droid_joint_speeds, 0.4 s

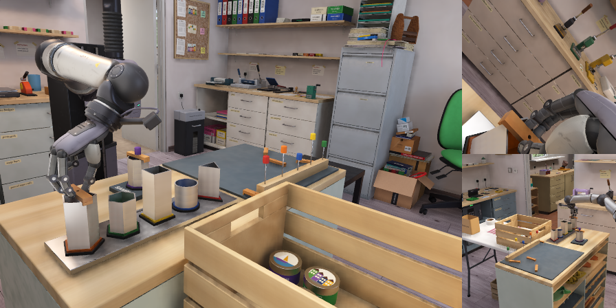R joints 129 63 31 55 -103 -89 101, 426 -620 120, -4 -5 -100, -44 -90 6, 11, tips 13 27 104, 21 50 105, 5 51 105, -8 36 47. Torso joints 735. Base. Camera 810 -1016 340, -28 92 -28, 95 30 5

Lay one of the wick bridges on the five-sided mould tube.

[-0.01, 0.00, 0.00, -0.01, 0.01, 0.01, 0.00, 0.82, -0.005, -0.033, 0.010, 0.003, 0.017, 0.005, 0.002, 0.018, 0.005, 0.000, 0.000, 0.000, 0.000, 0.000, 0.000, 0.000]
